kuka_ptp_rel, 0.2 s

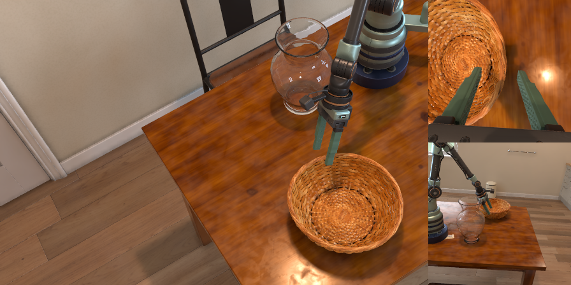R joints 13 8 137 8 -136, 386 -92 104, 43 -10 -90, -77 -56 -31, 56. Camera 1135 -10 1306, -50 -25 -83, -25 96 -13

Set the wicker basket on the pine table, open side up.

PTP_REL {A1 -0.07, A2 6.18, A3 -2.25, A4 -4.17, A5 0.02}
GRIP(43.6)
